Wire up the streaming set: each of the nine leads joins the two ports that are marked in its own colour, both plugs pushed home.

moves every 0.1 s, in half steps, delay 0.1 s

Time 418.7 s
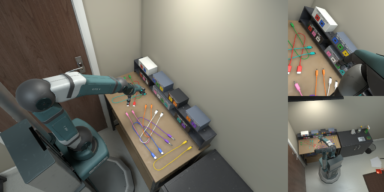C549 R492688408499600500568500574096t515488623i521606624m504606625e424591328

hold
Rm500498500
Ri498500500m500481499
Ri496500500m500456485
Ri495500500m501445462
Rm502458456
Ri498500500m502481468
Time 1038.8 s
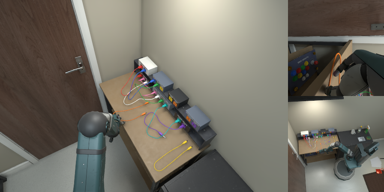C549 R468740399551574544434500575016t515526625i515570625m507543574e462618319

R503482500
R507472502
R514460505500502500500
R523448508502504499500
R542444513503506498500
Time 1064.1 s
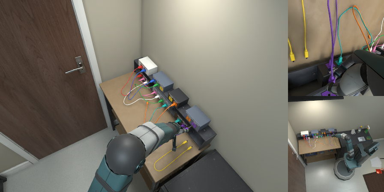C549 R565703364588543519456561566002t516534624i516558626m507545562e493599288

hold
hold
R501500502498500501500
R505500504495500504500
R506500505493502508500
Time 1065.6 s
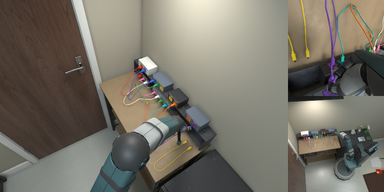C549 R570703367585551513452563561002t516534625i516558626m507545562e496602291

R508500504
R508500504499500498500
R508500504
R509500506t500511497
R509500506t500513496i502487495
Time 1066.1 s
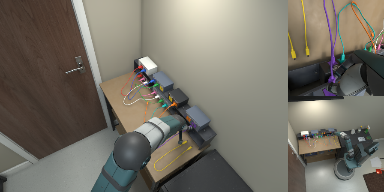C549 R572704368585551513452563561002t516534625i516558625m507545562e497603292

R512498506t500515495i503485494
R512500506t501517494i503483493
Rt501519493i503481492
R505500504t501521492i503479491
Rt501522492i504478491
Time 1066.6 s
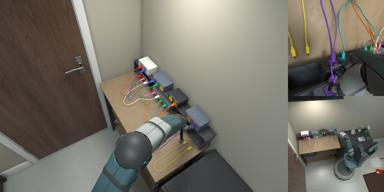C549 R573703369585551513452564561002t516534624i517557625m507545562e498604293

hold
Rt501520493i499477490
hold
Rt503524491i504474488
R505500504t504526489i506473487
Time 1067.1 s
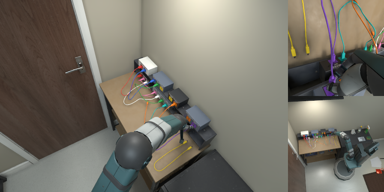C549 R573703369585551513452564561001t515535624i516557626m507545562e498604293

R506500505
R508500507i505473487
R509498506
R509498506
hold
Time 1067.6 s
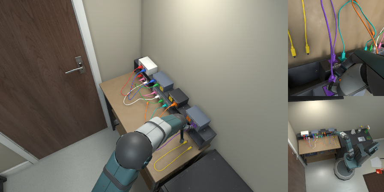C549 R573703369585551513452564561001t516535624i517558626m507545562e498604293

R510500507
hold
R512500506
hold
R513500508
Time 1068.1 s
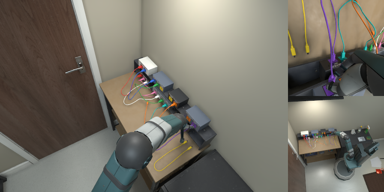C549 R574703369585551513452564561001t517535624i517558626m507545562e498605293

hold
R510500507
hold
R509500506
hold
hold
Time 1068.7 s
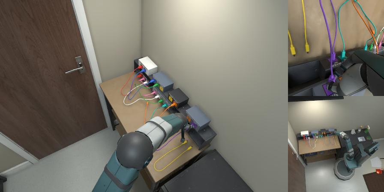C549 R575703370585551513453564561001t517535624i517557626m507545562e498605294

R509500506t502528488i505469484
Ri505469483
R512500506t502529487
hold
R512498506
hold
R512500506
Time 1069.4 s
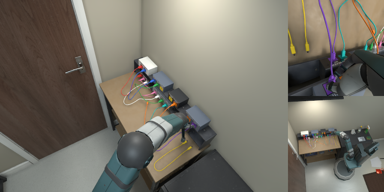C549 R575703370585551513453564561001t516535624i517557625m507545562e499605294

R512500506
R512500506
hold
R512500506
hold
R513500508
hold
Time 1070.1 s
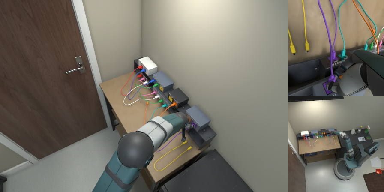C549 R576703371585551512453564561001t516535624i517557625m507545562e499606294

Rt502530486i505470484
R513500508502500499500
hold
R512500506
R507500502
R503500500t501520492i503479491
R500500500t501505499i501495499
Rt500498500i500501500
Rt501496500i500503500
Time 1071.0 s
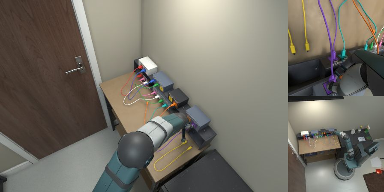C549 R575703370585551513453564561002t516535624i517559626m507545562e499605294

R503500500t501494499i500506499m500500501
Rt500492500i499508499m500499505
Rt499495500m500497506
Ri499503500m500499509
Ri499500500
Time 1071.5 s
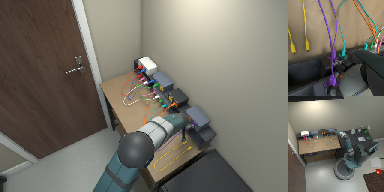C549 R576703370585551513453564561013t516527624i516568625m507542569e499605294

R500498500m500500503
R497496500m500500502
R490492500m499501502
R480484497500498500500
R469472496500496500500
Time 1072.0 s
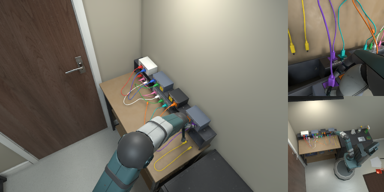C549 R574702370585551513453564561014t516527624i515567625m506543573e497604293

R457466490t500501500i501498500
R445462476503498500500t499500500i500500501
R430462467507500502500t500504499i501496499
R412462466508502504500t500499501i499500500
R397464479511500504500
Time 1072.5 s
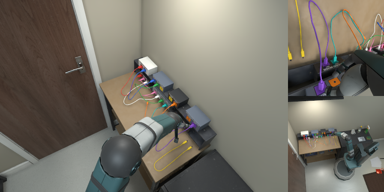C549 R559692365584551516451561562011t515528624i516566625m506544574e485593282

R386474508515496506500
R384488539517494510500t500494500i500506500
R389504565518496511500
R394516582521496514500
R399526588522498516500
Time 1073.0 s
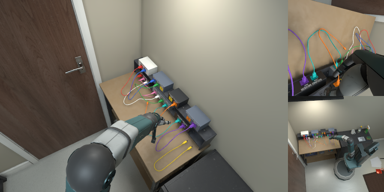C549 R530689372580554527445547569021t515522624i515571625m506544574e475589280

R401530591524500519500
R401536591527504522500
R404546589528506527500
R411556589528506527500
R423568587525506526500
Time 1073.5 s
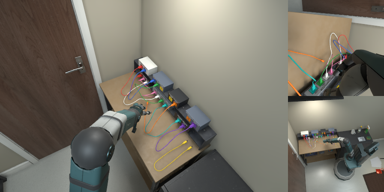C549 R503700398568562539441515579022t515521624i515572625m506544574e472598296

R442578583518504521500
R462582576514504515500
R482578566509502508500
R495572556
R503562545
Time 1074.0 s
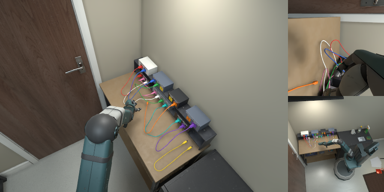C549 R495721417561566544442499582022t515521624i515572625m506544574e473616316

R506550535
R506540528499500498500
R503530520
R500516510
hold
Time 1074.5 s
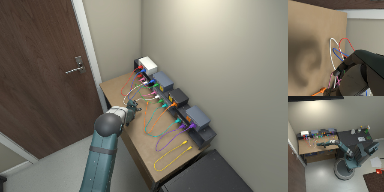C549 R497730423561566543442500582022t515521624i515572625m506544574e474625322

hold
hold
hold
R514508502504500495500t500501500i500499500
R529516506506500491500t500504500i500497500
R540520513507500490500t500501500i500499500
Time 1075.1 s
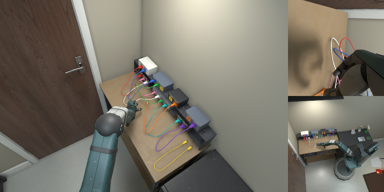C549 R499731424563564545442500581021t515522624i515572625m506544574e475628323

R544520515506502491500
R540520517502504496500
R534520519502504499500
R525522514500504500500
R516522508
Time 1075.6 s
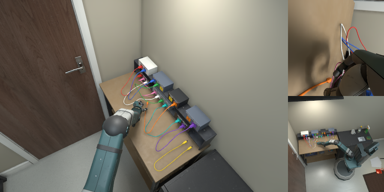C549 R509737428567559545444500583020t515522624i515571625m506544574e479636326

R509516506
R505512504
hold
R500502500
Rt500505500i500495500
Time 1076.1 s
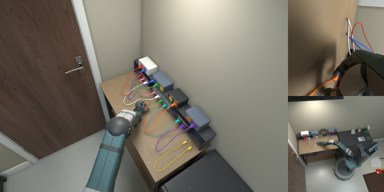C549 R511740429567560544445500583020t515522624i515571625m506544574e480639327

hold
hold
Rt500504500i500495500
Rt500504500i500495500
Rt500504500i500495500
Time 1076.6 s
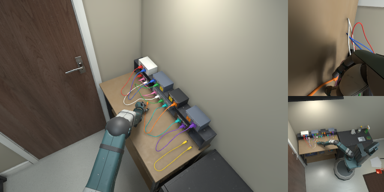C549 R511740429567559544445500583011t515528624i516565626m506544574e480639327

Rt500504500i500495500
Rt500504500i500495500
Rt499504500i500494500
Rt499504500i500494500
Rt500504500i501494500
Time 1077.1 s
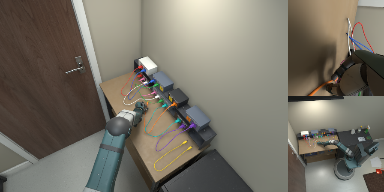C549 R511740429567560544445500583001t515534624i516558626m506544574e480639327

Rt500505500i501494500
Rt500505500i501493499
Rt500505500i501493498
Rt500506499
Rt500507500
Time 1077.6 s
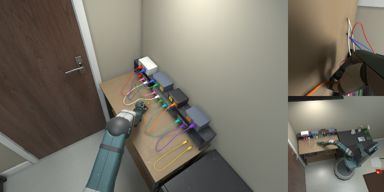C549 R511740429567559544445500583000t515538625i517551625m506544574e480639327

Rt500507499
Rt501507499
Rt501506498
Rt501509496i501493497m500500498
Rt502513495i502489496m501500497
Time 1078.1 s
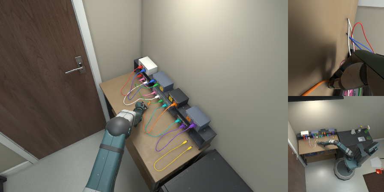C549 R511740429567559544445500583000t514541625i517551625m506544574e480639327

hold
Rm500500497
Rm500500497
Rm500500497
Rm500500497
Rm500500497
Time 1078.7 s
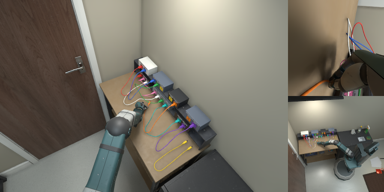C549 R511740429567559544445500583000t513542625i517551626m506544568e480639327

Rm500500497
R500502500501500502500m500500497
R498506501m500500497
R488506494m500501498
R475504486500498500500m500501498
R463504480500496500500
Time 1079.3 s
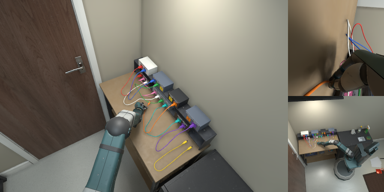C549 R507740428566559546444499583000t513542625i517551626m506545563e479638327

R458504477500494500500
R455504476498494501500
R452504479498494501500
R453504480498492501500
R453504480498492501500
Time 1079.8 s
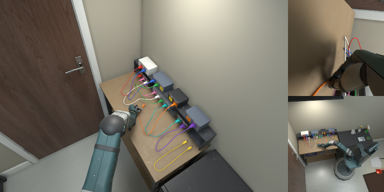C549 R497740423564559549440499580000t513542625i517551626m506545562e474633326

R454504482498492501500
R455504484500494500500
R463504488500494500500
R471504492498496501500
R484504495
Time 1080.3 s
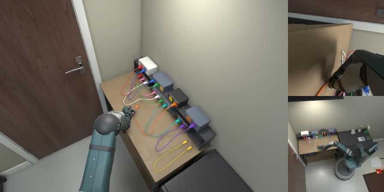C549 R486740419561559552435499576000t513542625i517551626m506545562e470631326

hold
hold
hold
R496504501488506511500
R494504502478512524500
R494504502474518529500i502489496
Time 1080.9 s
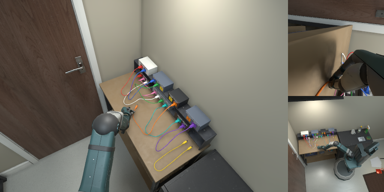C549 R486740419559565548438499578000t513542625i517551625m506545562e470629325

R496504501477520530500
R496504501480522530500
R494506502481524532500
R494506502483526530500
R496508501484528529500
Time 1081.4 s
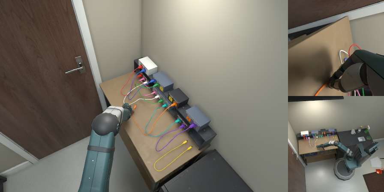C549 R485740419545586523455500589000t513542625i517551625m506545562e470628324

R496508501489530528500
R494508499489528526500
R496506498492518516500t503507497i500494498m500499503
R499500498t503501499i500500499m500498507
R499488498t503486500i498518501m500500508
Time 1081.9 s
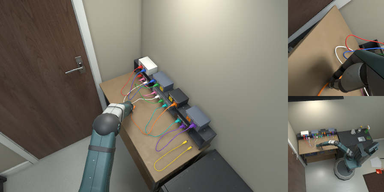C549 R484740419529595507474500597000t513541625i517551625m506544564e471628324

R500474500t502496500i499506500m500501507
R505458504t501486500i498516499m500500506
R509452506500502500500i499510499m500500502
R506466505m500500502
Ri500504500m500500501
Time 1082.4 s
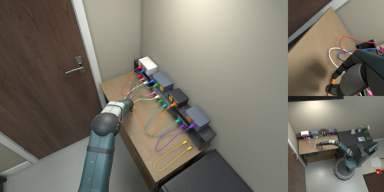C549 R485730419529595507475501597015t515526625i515568625m506544573e471623321

hold
hold
R503472498504512509500i500499500
R506446495509524518500
R511444494514534525500
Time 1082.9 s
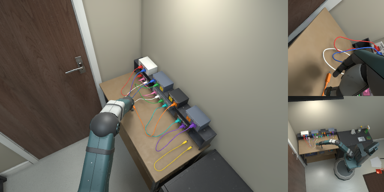C549 R485723419522597508487494599017t515525625i515569625m506544574e471619319

R515458494517542532500
R520470493518548537500t500501500
R522476493520548540500
R522482493521548542500
R522490493522548543500
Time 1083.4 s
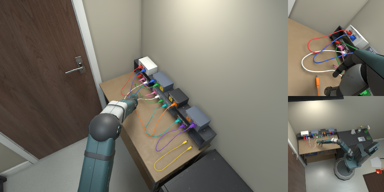C549 R489716418495598521531482593016t515525625i515568625m506544574e474613313

R522496493522546543500
R521500492522544543500
R520506493522542543500
R519512496522538543500
R516518498522534539500
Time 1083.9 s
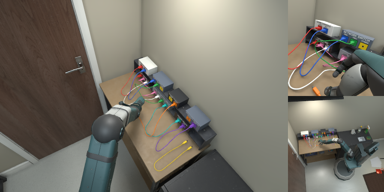C549 R494717417469581550574488566016t515526625i515568625m506544574e477613313

R513522498518528534500
R510528500516522528500
R508534501514518525500
R504538505509512518500
R502536506504506509500
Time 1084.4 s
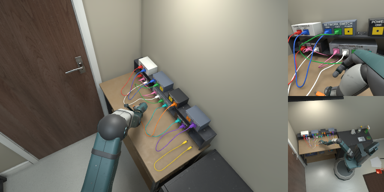C549 R495724418462566564586499552016t515526625i515568625m506544574e479620318

R501522504502502503500
hold
hold
hold
R489516516500498500500
R480532533497494500500
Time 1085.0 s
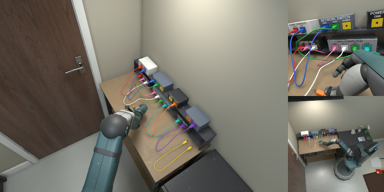C549 R495727419462565565586499551016t515526625i515568625m506544574e479624320

R476542538497494500500
R480542533499494498500
R486538521
R491532512500498500500
R496524505
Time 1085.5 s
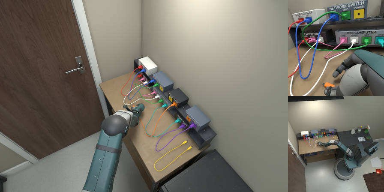C549 R490737427459566563584500555016t515526625i515568625m506544574e478635326

R498518501
R500508500
hold
Rt499505500i500495500
hold
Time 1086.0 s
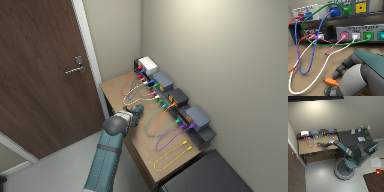C549 R489740428459566563583500555013t516527625i515566626m506544574e478636327

Rt499505500i500495500
Rt499505500i500495500
Rt499505500i500495500
Rt499505500i501494500
Rt499506500i501494500
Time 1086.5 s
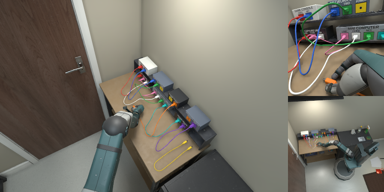C549 R489740428459566563583500555004t517533625i516560626m506544574e478636327

Rt499506500i501494500
Rt499504499i500496499
Rt499509496i501491496m500500498
Rt500514494i502486494m500500497
Rt500516494i503486494m500500497
